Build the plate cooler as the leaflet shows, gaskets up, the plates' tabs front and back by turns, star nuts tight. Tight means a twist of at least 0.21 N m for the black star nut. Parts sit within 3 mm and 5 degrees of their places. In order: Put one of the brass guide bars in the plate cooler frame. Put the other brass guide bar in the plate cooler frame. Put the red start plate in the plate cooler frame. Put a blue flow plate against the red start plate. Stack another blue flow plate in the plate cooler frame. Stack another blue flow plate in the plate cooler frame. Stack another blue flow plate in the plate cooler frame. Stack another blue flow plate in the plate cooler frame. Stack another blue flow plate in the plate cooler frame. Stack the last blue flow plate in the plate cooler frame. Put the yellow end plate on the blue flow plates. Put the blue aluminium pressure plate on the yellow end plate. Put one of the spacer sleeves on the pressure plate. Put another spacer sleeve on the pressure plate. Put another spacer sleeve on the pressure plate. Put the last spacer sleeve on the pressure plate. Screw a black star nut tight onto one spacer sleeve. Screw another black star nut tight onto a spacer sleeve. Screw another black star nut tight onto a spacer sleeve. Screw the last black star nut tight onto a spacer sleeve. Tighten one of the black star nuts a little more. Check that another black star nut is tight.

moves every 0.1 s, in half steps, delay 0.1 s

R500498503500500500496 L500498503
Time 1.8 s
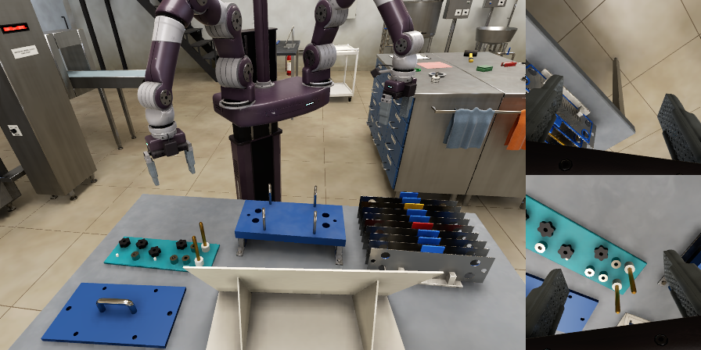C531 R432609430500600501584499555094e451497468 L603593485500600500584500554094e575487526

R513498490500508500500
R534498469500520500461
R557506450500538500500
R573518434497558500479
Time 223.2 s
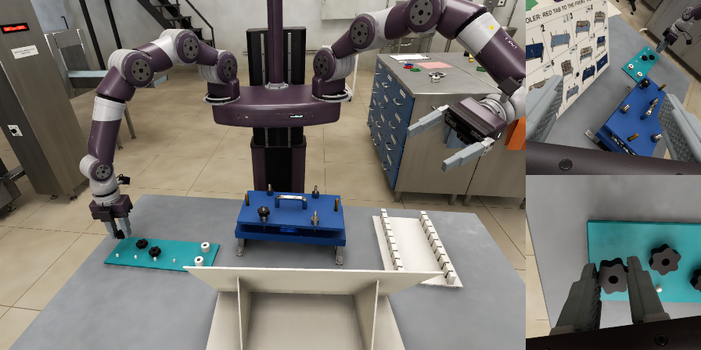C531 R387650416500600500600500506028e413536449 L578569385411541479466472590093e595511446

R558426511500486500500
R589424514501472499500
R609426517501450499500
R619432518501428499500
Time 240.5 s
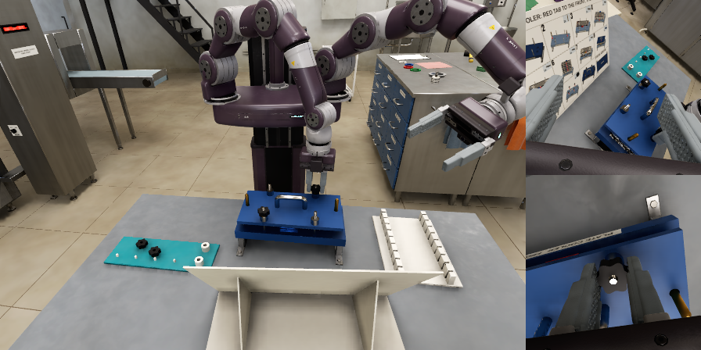C531 R533628436499600500594501466028e505512462 L578569385411541479466472590093e595511446

R501498501499622496500
R501498501499622496500
R501498501497622497500
R501498501497622497500
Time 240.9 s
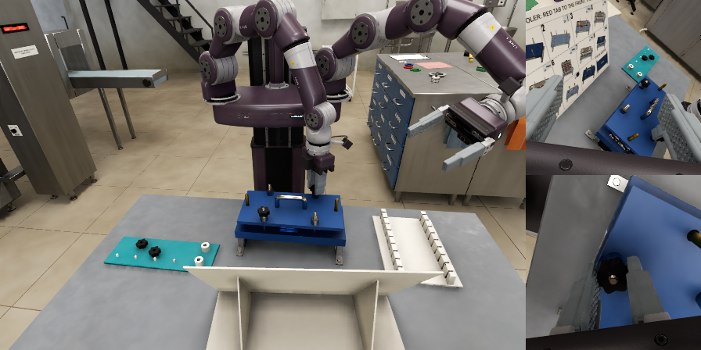C531 R533628436499600501544501410028e505512462 L578569385411541479466472590093e595511446

R501498501497622497500
R500498500497612497500
R500496500499572499500
R500496500499530499500
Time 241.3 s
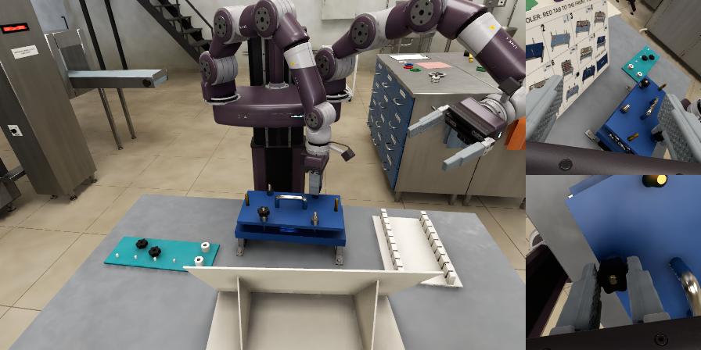C531 R533628436499600500462500408028e505512462 L578569385411541479466472590093e595511446

hold
hold
R501496501499454499514
R501496501499410499511
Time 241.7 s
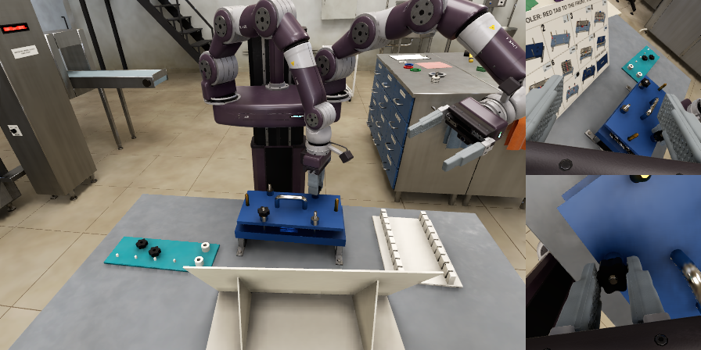C531 R533628436499600500450500414028e505512462 L578569385411541479466472590093e595511446

R499498501500388500500
R497500503499388501500
R497500503499388501500
R497498503500388500500
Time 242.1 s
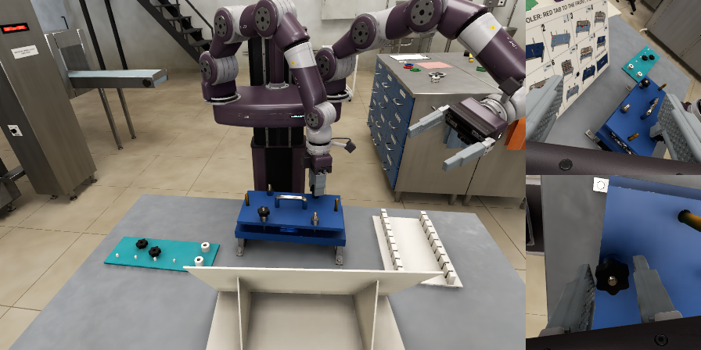C531 R533628436500600500528500404039e505512463 L578569385411541479466472590093e595511446

R499498501500388500500
R499498501500388500500
R499498501499388501500
R497498503499388501500
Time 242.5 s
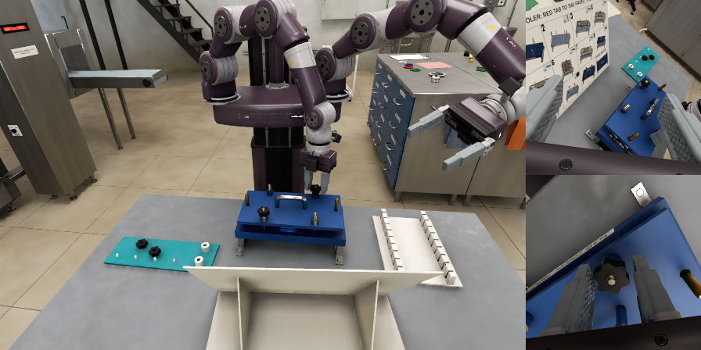C531 R533628436500600500589500454039e505512462 L578569385411541479466472590093e595511446

R497498503499388501500
R497498503500388500500
R499498501500388500500
R499498501499388501500
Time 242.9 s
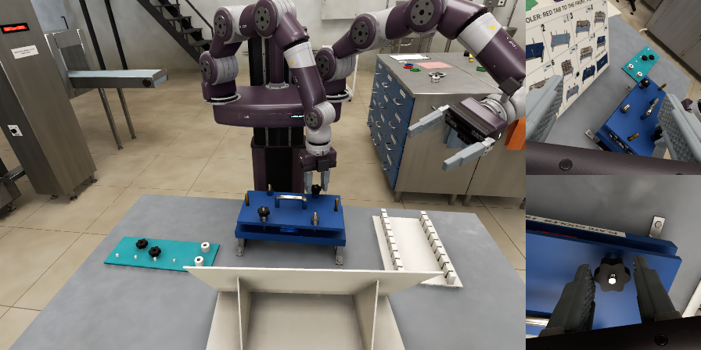C531 R533628436500600500595500532039e505511463 L578569385411541479466472590093e595511446

R499498501499388501500
R497498503499388501500
R497498503499388501500
R499500501499388501500
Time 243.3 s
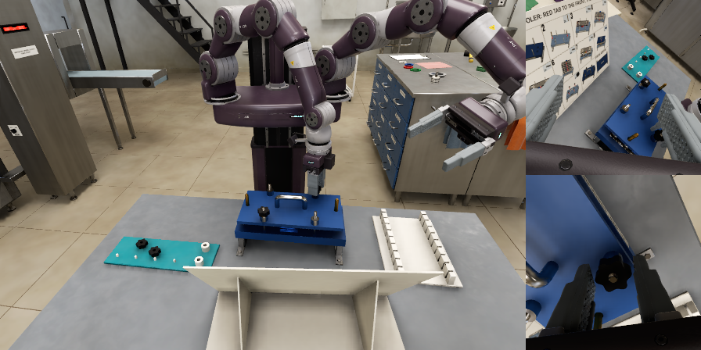C531 R533628436500600500542500591039e505511463 L578569385411541479466472590093e595511446

R499500501499388501500
R499498501499388501500
R497498503499388501500
R497498503499388501500
